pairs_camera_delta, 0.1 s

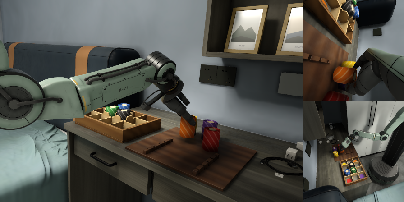R 124 60 780, 64 70 32, -23 -22 95, 31, tips 20 21 149, 20 90 150, 8 53 83, -14 49 75. Camera 311, 6 -98 -21

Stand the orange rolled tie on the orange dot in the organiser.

position x=-37 y=-29 z=-1 rotation rx=-0.1 ry=+0.0 rz=+0.0 grip=-15 thumb thumb_x=+0 thumb_y=+10 thumb_z=-1 index index_x=+1 index_y=-9 index_z=-1 middle middle_x=+0 middle_y=+0 middle_z=-4 ring ring_x=+0 ring_y=+0 ring_z=-2
